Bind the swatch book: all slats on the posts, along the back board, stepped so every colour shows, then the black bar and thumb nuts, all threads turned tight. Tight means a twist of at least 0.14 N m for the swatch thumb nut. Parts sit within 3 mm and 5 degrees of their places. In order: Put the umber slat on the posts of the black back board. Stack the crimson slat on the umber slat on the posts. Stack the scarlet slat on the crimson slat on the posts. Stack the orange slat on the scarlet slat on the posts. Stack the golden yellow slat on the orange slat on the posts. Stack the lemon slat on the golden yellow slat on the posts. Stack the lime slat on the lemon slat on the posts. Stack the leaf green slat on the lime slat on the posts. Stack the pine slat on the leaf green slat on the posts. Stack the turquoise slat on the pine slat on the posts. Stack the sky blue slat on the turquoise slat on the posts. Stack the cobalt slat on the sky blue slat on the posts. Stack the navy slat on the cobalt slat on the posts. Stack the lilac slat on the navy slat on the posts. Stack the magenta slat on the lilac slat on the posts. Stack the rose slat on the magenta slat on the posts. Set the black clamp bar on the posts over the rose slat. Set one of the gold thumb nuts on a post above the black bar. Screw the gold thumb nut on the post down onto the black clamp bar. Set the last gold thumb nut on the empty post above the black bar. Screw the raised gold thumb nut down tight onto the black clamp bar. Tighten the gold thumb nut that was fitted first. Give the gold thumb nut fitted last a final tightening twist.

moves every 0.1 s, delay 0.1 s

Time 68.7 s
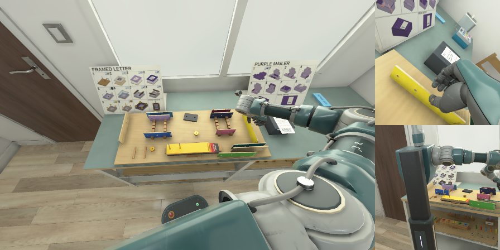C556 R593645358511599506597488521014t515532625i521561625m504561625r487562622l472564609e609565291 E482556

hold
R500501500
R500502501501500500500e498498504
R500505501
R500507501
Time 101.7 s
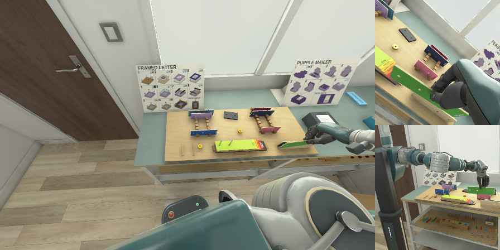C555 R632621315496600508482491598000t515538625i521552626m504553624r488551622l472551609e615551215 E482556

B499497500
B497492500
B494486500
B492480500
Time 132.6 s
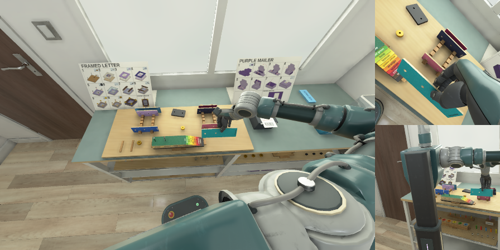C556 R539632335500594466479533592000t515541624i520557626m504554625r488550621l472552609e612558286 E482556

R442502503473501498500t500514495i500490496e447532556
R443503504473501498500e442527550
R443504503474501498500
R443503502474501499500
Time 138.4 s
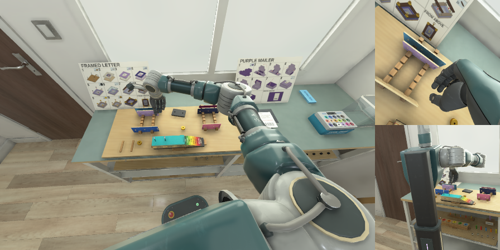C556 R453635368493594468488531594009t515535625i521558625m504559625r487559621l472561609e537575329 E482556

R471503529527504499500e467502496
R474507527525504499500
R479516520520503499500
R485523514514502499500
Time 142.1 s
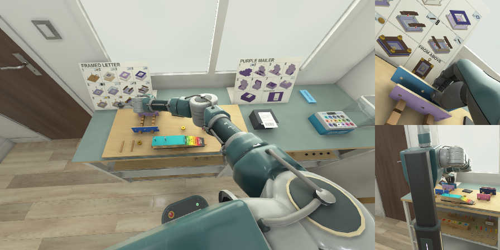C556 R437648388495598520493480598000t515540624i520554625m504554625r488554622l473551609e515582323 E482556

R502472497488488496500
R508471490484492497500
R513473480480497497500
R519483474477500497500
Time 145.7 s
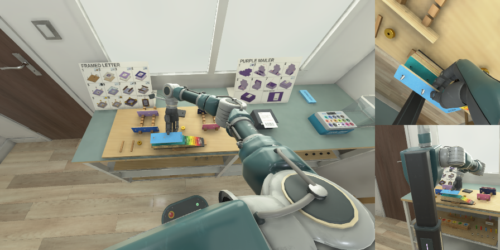C556 R474645337500530405489595530000t515540624i521555626m504554626r488553622l473551609e538588324 E482556

R500506498509500501500
R500505498507500500500t500511496i499492497m500498499
R499503498504500500500t500504499i500497499m500499500r500499500
Rt500499500i500501500m500501500r500501500l500501500
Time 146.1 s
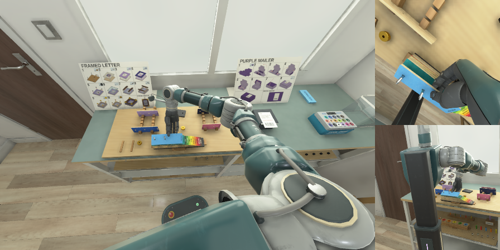C556 R474648336500541409488591541000t515540624i521555626m504554626r488553622l473551609e543589323 E482556

Rt500499500i500501500r500502500l500502500
R500499499t500499500i500502500m500502500r500503500l500503500
Rt500498500i500502500m500503500r500503500l500503500
Rt500496500i500504500m500505500r500504500l500504500
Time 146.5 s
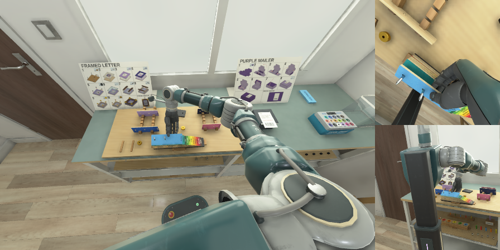C556 R474648336500541409488590541003t515538625i521557626m504556626r488556622l473553609e543589323 E482556

Rt500497500m500504500
hold
Rm500503501
hold
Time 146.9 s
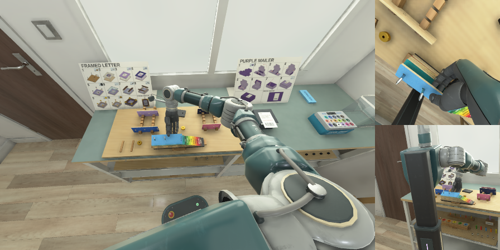C556 R474648336500541409488590541009t515535625i521561626m504558625r488559622l473557609e543589323 E482556

Rm500503501
hold
Rm500504501
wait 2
R499499502
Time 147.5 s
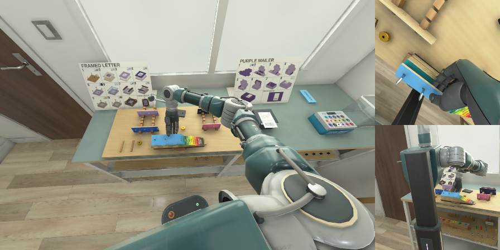C556 R474648336500541409488590541010t515535625i521561626m505559625r488559622l473557609e543589323 E482556

R499497507501500500500t500498500i500501500m500505502r500502500l500504500
R499490511503500500500m500504501l500506500
R498481513507500500500i500500499m500499499
R494472510515500500500i500499499
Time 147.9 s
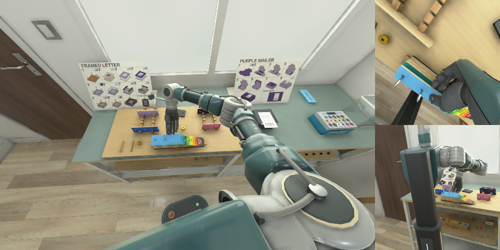C556 R474646339500543410488590542014t515534625i521562626m505564627r488560622l473560609e542587324 E482556

R488468506521500500500m500497499
R481478503524500500500
R475491503526500501500e498486506
R471497503526499501500e492489505
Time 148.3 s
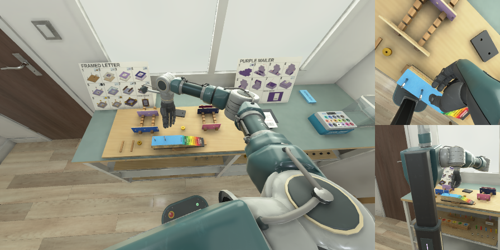C556 R469636344500566425488575565012t515533625i521561625m505561625r488561622l473563609e546581327 E482556

R472497503526499501500e489494503
R472498502526500501500
R472498502526500502500
R472498502526499503500
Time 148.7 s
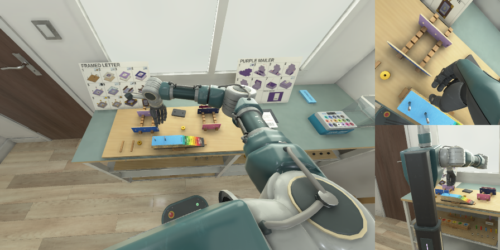C556 R457636347500589455486545588012t515533625i521561625m505560625r488561622l473563609e542577328 E482556

R472499502526499503500
R474502502525499502500
R476506502522499502500
R482515501517499502500e483508496
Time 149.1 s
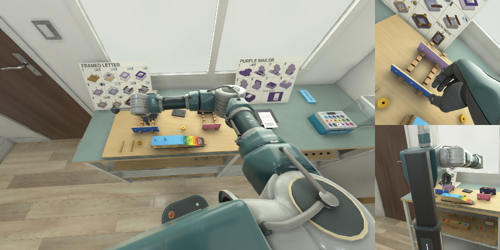C556 R445636350496600491484508598012t515533625i521561625m505560625r488561622l473563609e534578328 E482556

R487522500512499502500
R492521500508500501500
R496515500505500501500
R498507499
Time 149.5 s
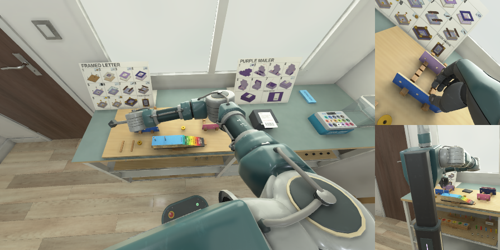C556 R439644351494599510483489598012t515533625i521561625m505560625r488561622l473563609e528582326 E482556

hold
R500500499
hold
hold
R499504499
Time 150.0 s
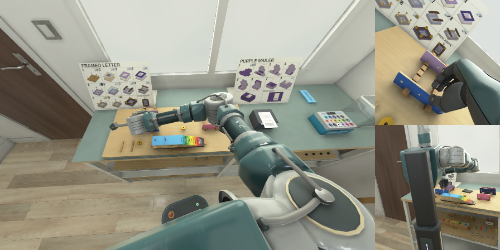C556 R439646351493599512482487598012t515533625i521561625m505560625r488561622l473563609e528584325 E482556

R499508499
R499512499
R499513499
R499512499
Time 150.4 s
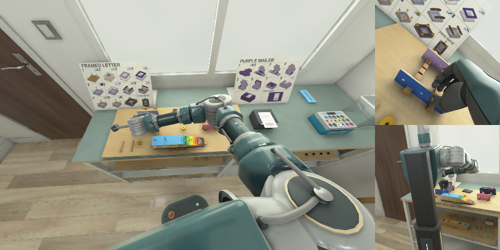C556 R439650351494599512482487598012t515533625i521561625m505560625r488561622l473563609e527585325 E482556

R499509499
R499505498
hold
hold
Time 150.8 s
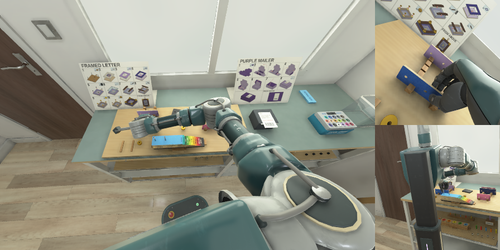C556 R438653351493599512482487598012t515533625i521561625m505560625r488561622l473563609e527588323 E482556

Rt500504500i500498500m499497500r500497500l500497500
Rt500506500i500496500m499495500r500495500l500495500
Rt500506500i500495500m500495500r500495500l500495500
Rt500506500i500495500m500495500r500495500l500495500
Rt500505500i500495500m500495500r500495500l500495500
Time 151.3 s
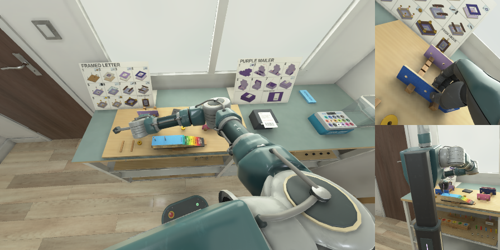C556 R438653351493599512482487598002t515538625i521557626m504555625r488556622l472557609e527588323 E482556

Rt500506498i500498499m500499499r500495500l500496500
Rt501512495i499496497m500499498
Rt501517493i499493497m501498498r500497499
Ri499492497m501497498r500497498
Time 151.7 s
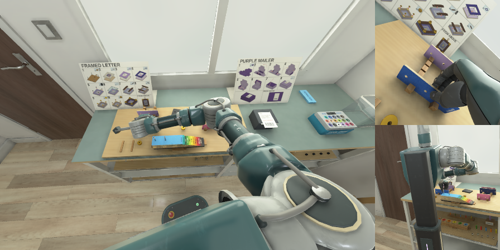C556 R438653351493599512482487598000t516540625i521556625m504554625r488552623l472553609e527588323 E482556

Rm500496498r500496498
R500494500
R500487500499500499500e500492504
R500477499498499499500e502485507
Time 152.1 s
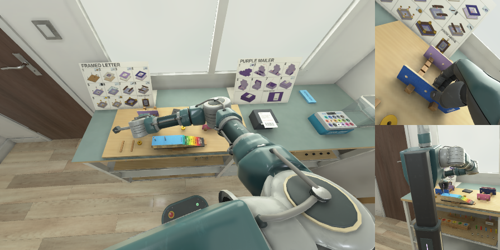C556 R439651351494599511482488598000t515541624i521556625m504554625r487552622l472553609e527587324 E482556

R500467499497498499500e505481509
R502457499495497499500e508477510
R505453497491498499500e510475510
R510465496485499498500e512478508
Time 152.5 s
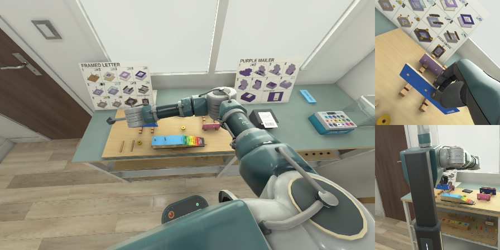C556 R439636351495600505479494598000t516541624i520556625m504554625r487550621l472553609e529579327 E482556

R516482495479500497500
R519494494475500497500
R520499493473500497500
R520502492473500497500
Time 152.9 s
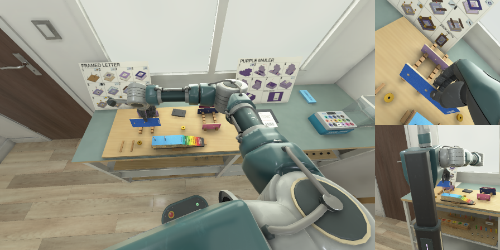C556 R446629348498596474479525594000t516541624i520556625m504554625r487550621l472553609e535573330 E482556

R520502492473501497500
R520502492473501498500
R521503492473501498500
R521503491473501499500
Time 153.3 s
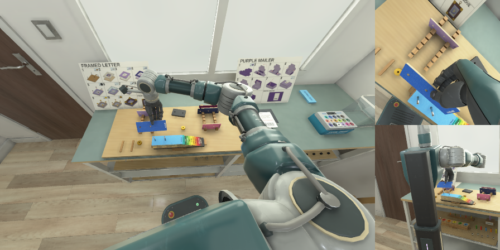C556 R455629344501579438481561577000t516541624i520556625m504554624r487550621l472553609e539575329 E482556

R520503491473501499500t500515494i500491496m501498499
R520503491473501499500
R520503492474500500500
R520506492475500500500e495509497
